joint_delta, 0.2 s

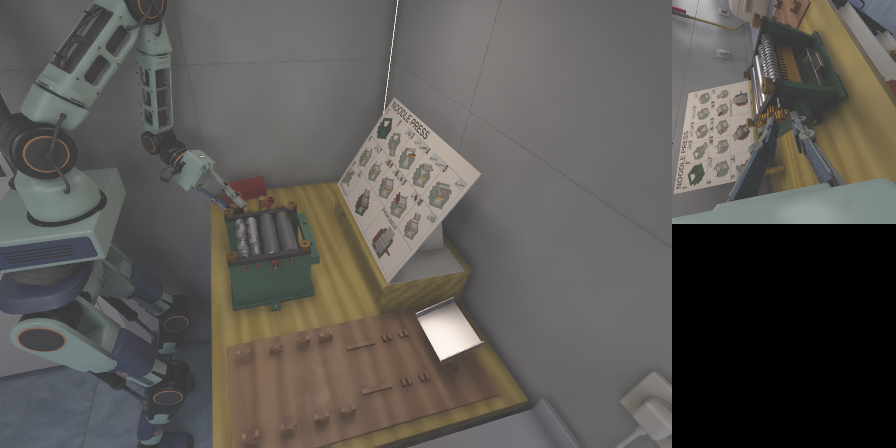R joints -34 44 18 141 -88 76 -111, 382 39 135, 62 -65 -44, -58 0 -82, 23. Torso joints 388. Base. Camera 403 -780 700, 24 75 -62, 96 -28 4

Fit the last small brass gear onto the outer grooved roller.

R504497496508492497504488 B500500500
